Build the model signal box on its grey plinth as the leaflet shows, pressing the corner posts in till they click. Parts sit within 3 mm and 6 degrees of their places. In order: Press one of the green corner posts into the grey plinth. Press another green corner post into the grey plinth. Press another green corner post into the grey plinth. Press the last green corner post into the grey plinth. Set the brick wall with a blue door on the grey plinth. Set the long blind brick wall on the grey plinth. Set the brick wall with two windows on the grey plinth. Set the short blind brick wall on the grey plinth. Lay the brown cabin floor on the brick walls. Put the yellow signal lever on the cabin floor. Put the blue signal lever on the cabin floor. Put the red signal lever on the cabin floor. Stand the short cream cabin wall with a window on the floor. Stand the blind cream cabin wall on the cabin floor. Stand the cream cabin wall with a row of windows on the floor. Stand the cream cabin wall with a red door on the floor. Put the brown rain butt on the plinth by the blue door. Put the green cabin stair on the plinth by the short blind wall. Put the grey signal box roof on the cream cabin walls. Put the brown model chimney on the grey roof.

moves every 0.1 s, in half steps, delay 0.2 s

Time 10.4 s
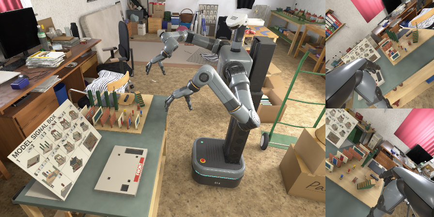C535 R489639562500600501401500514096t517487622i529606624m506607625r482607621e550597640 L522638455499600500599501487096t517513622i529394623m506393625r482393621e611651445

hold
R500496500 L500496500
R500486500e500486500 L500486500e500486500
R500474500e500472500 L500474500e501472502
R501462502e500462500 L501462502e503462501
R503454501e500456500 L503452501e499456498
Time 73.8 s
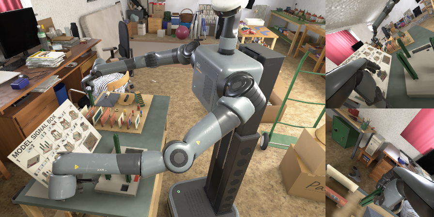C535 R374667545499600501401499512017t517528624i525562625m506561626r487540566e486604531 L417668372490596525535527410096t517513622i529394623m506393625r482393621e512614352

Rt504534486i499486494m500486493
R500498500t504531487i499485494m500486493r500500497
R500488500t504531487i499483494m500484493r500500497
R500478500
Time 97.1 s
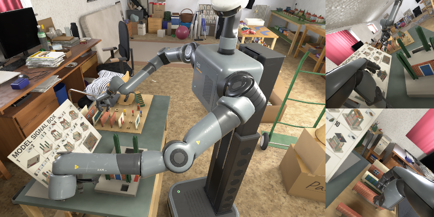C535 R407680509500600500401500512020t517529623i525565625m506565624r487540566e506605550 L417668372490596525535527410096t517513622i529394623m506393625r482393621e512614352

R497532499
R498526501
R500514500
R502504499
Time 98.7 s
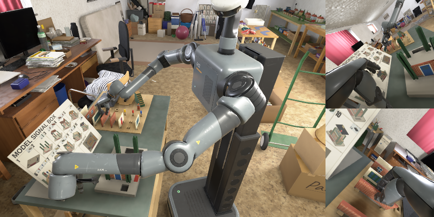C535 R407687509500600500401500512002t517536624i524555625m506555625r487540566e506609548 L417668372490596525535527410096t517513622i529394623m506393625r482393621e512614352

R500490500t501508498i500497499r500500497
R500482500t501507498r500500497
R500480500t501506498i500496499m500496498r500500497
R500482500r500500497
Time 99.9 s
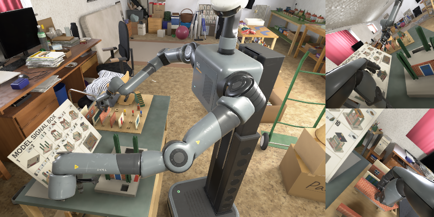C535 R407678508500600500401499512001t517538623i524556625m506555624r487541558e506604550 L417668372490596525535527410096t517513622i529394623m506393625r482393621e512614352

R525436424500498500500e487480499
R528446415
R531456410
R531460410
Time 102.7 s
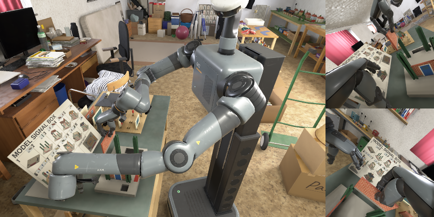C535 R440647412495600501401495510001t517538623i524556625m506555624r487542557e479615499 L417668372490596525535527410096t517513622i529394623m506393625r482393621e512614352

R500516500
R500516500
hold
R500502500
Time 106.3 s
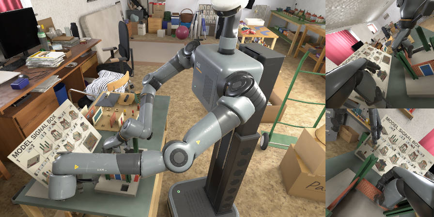C535 R440685412495600500401495510015t517531623i525562625m506562625r487541566e486625498 L417668372490596525535527410096t517513622i529394623m506393625r482393621e512614352

R495426510m500502500e483476517
R489416521e482470526
R474424544e486470542
R461442568e494470558
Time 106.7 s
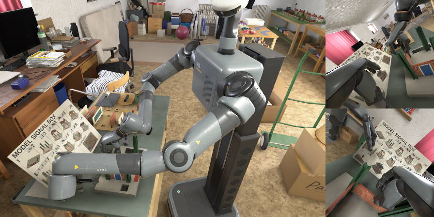C535 R439672414495600500401495510020t517529623i525565625m506565625r487541566e483621502 L417668372490596525535527410096t517513622i529394623m506393625r482393621e512614352

R453460581e501472566
R449476587499502498500e508472567
R448488590e511474564
R447494588e514476561
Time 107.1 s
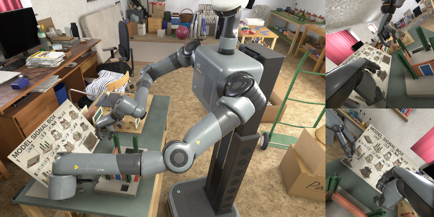C535 R430661429495600500401495510020t517528623i525565625m506565625r487541566e483614516 L417668372490596525535527410096t517513622i529394623m506393625r482393621e512614352

R447502588e516476556
R447504588501500497500
R448510590
R448512590500502500500
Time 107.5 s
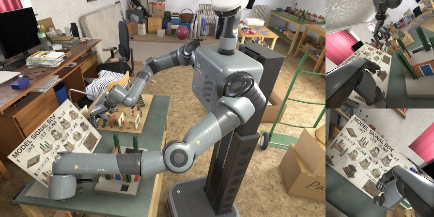C535 R418660448496600500401496510020t517528623i525565625m506565625r487541566e487609528 L417668372490596525535527410096t517513622i529394623m506393625r482393621e512614352

R448514590500502500500
R449518587e516480530
R449518587
R449522587500502500500
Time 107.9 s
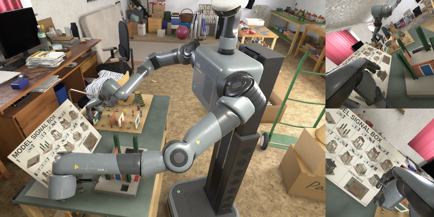C535 R406663468498600501401498511020t517528623i525565625m506565625r487541566e490605536 L417668372490596525535527410096t517513622i529394623m506393625r482393621e512614352

R451524586499502498500
R451526586
R450528585
R450532583e493498494
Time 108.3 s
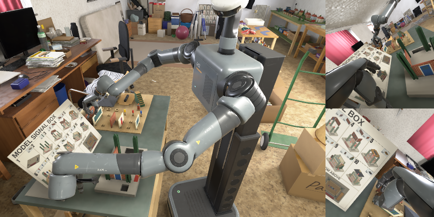C535 R395668487499600500401499512020t517528623i525565625m506565625r487541566e492604538 L417668372490596525535527410096t517513622i529394623m506393625r482393621e512614352

R451534582500500500500
R456536576
R468534557
R479528536
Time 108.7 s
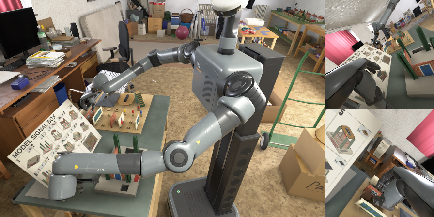C535 R384675506500600500401500512020t517528623i525565625m506565625r487541566e490605535 L417668372490596525535527410096t517513622i529394623m506393625r482393621e512614352

R491516516
hold
hold
R500500500
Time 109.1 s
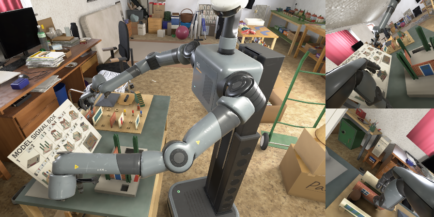C535 R380680513499600500401499512020t517528623i525565625m506565625r487541566e488606533 L417668372490596525535527410096t517513622i529394623m506393625r482393621e512614352

hold
R499508498
R497522499500502500500
R496530501
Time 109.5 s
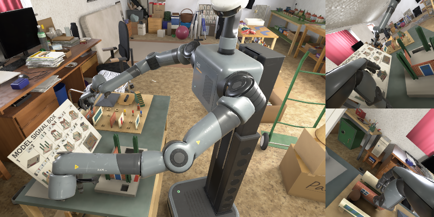C535 R380681512499600500401499512020t517528623i525565625m506565625r487541566e488607532 L417668372490596525535527410096t517513622i529394623m506393625r482393621e512614352

R498530501
R500522500
hold
R500500500500500500500
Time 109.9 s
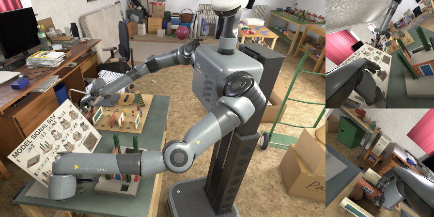C535 R379687513499600500401499513020t517528623i525565625m506565625r487541566e487610529 L417668372490596525535527410096t517513622i529394623m506393625r482393621e512614352

Rt500502500i500497500m500497500
R500500500t500504500i500495500m500495500
Rt500504500m500495500
Rt500504500i500495500m500495500
Rt500503500i500495500m500495500
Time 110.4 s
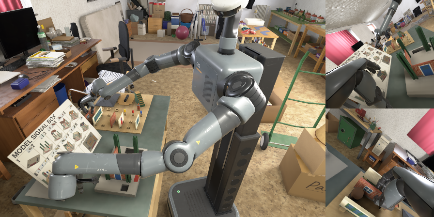C535 R379687513499600500401499513014t517531623i525562625m506561625r487541566e487610529 L417668372490596525535527410096t517513622i529394623m506393625r482393621e512614352

Rt500503500i500495500m500495500
Rt500503500i499495500m500495500
Rt500504500i499495500m500495500
Rt499500500i500498500m500499500
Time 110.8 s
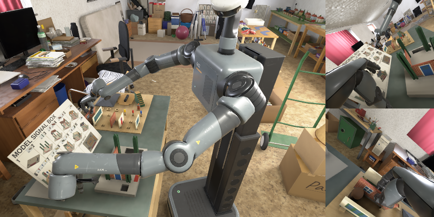C535 R379687513499600500401499513005t517535623i524556625m506556625r487541566e487610529 L417668372490596525535527410096t517513622i529394623m506393625r482393621e512614352

Rt500504499i500498499m500498499
Rt501508497i500497498m500497497r500500497
Rm500497498
R500498500t501509498i500496499m500496498r500500497
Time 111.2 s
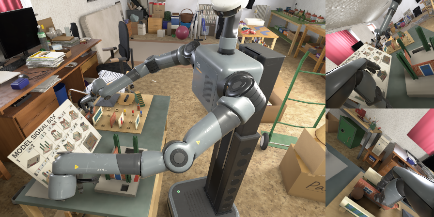C535 R379687513499600500401499513002t517535624i524554625m506554625r487541566e487610529 L417668372490596525535527410096t517513622i529394623m506393625r482393621e512614352

R502490499t501508498r500500497
R502482499m500495498
R500480500r500500497
R500482500
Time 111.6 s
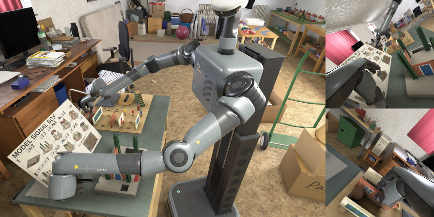C535 R379686513499600501401499513001t517536623i524554625m506554625r487541562e488609530 L417668372490596525535527410096t517513622i529394623m506393625r482393621e512614352

Rr500501497
hold
hold
R500474500i500495498r500501498
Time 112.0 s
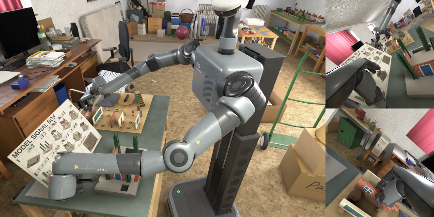C535 R379683513499600500401499513001t517536623i524554625m506553624r487541559e488608531 L417668372490596525535527410096t517513622i529394623m506393625r482393621e512614352

R499444498
R501418497e502458529
R506404493e504448533
R516400481
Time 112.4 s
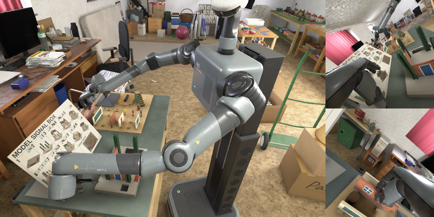C535 R379675512499600500401499513001t517536623i524554625m506553624r486542556e488603535 L417668372490596525535527410096t517513622i529394623m506393625r482393621e512614352

R528406466
R540418451
R548430440499498498500
R557444430
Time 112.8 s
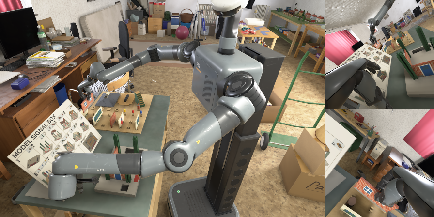C535 R384655507499600501401499513001t517536623i524554625m506553624r486543556e491594542 L417668372490596525535527410096t517513622i529394623m506393625r482393621e512614352

R559454425498498501500
R563466421
R564472421e501492502
R566478420e494494496
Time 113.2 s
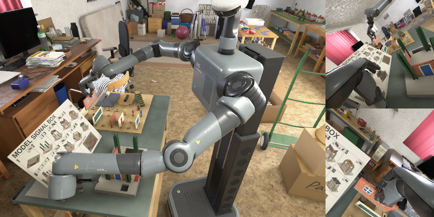C535 R396643492498600500401498512001t517536623i524554625m506553624r486543556e494590545 L417668372490596525535527410096t517513622i529394623m506393625r482393621e512614352

R566484418500498500500e490502491
R565488416e490510489
R565490416497498499500e485516482
R567494417e480518475
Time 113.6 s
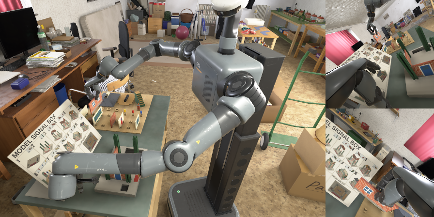C535 R411639474498600500401498511001t517536623i524554625m506553624r486543556e492591544 L417668372490596525535527410096t517513622i529394623m506393625r482393621e512614352

R567496417e476520469
R567498417500498500500e473524463
R566502418e471526457
R566504418
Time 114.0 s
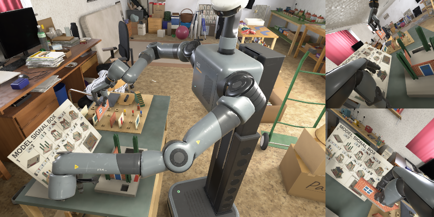C535 R425637456498600499401498510001t517536623i524554625m506553624r486543556e488595537 L417668372490596525535527410096t517513622i529394623m506393625r482393621e512614352

R566504418498498501500
R566508418
R566508418
R566512420e476526424
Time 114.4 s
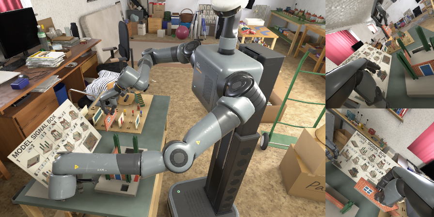C535 R440638438497600498400497509001t517536623i524554625m506553624r486543556e481602525 L417668372490596525535527410096t517513622i529394623m506393625r482393621e512614352

R566514420500498500500e480520422
R564516421e485522418
R561518424m500497499e492526420
R549520441e496520437
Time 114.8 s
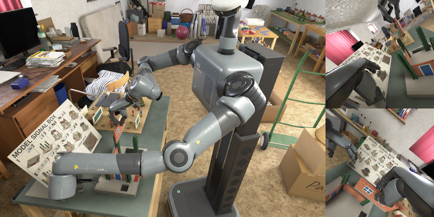C535 R455641420496600498400497508001t517536623i524554625m506553624r486543556e477608507 L417668372490596525535527410096t517513622i529394623m506393625r482393621e512614352

R531516463
R515510484
R505504496
hold
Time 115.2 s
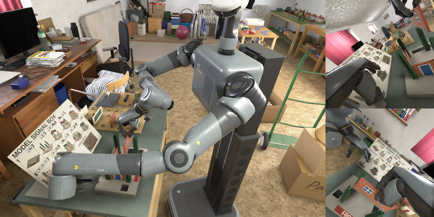C535 R464645409496600498400497508001t517536623i524554625m506554625r486543556e477611497 L417668371490596525535527410096t517513622i529394623m506393625r482393621e512614352

hold
hold
R502502499503502501500
R502506499505504502500
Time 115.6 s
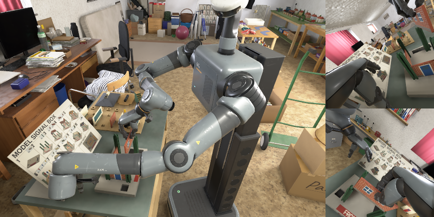C535 R464646409497600498400497508001t517536623i524554625m506554625r486543556e477611497 L417668372490596525535527410096t517513622i529394623m506393625r482393621e512614352

R502506499
R500510500503502501500
R498516501
R500518500
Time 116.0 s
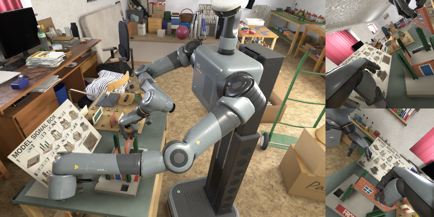C535 R464647409495600500401495510001t517536623i524554625m506554625r486543556e477611495 L417668372490596525535527410096t517513622i529394623m506393625r482393621e512614352

R501516502
hold
R500502500
hold
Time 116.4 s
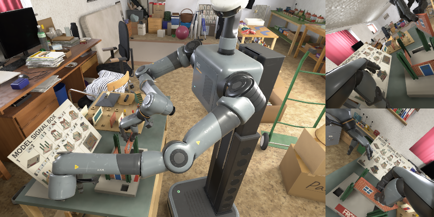C535 R464651409495600501401495510001t517536623i524554625m506554625r486543556e477613495 L417668372490596525535527410096t517513622i529394623m506393625r482393621e512614352

hold
R500524500
R500550500
R500566500e510514503
R502574499e510516503
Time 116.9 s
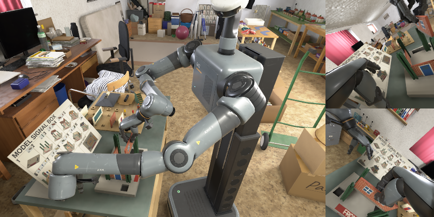C535 R464654409495600501401495510001t517536623i524554625m506554625r486543556e478614496 L417668372490596525535527410096t517513622i529394623m506393625r482393621e512614352

R502576499e511520502
R500574500e513522500
R500570500e515520499
R502566499e514520497
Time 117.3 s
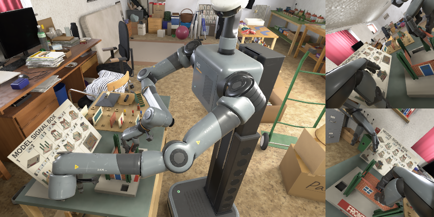C535 R464671409495600501401495510001t517536623i524554625m506554625r486543556e481618496 L417668372490596525535527410096t517513622i529394623m506393625r482393621e512614352

R502550499e509514497
R500532500
R498514501
hold
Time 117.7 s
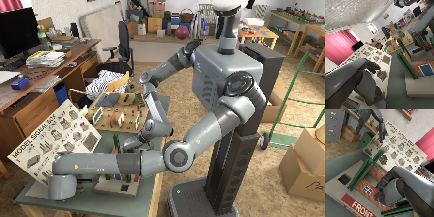C535 R464683409495600501401495510001t517536623i524554625m506554625r486543556e483622495 L417668372490596525535527410096t517513622i529394623m506393625r482393621e512614352

hold
Rt500504499i500498499m500498499
Rt499500500i500499500m500499500
Rt500499500i500501500m500501500
Rt500498500i500502500m500502500
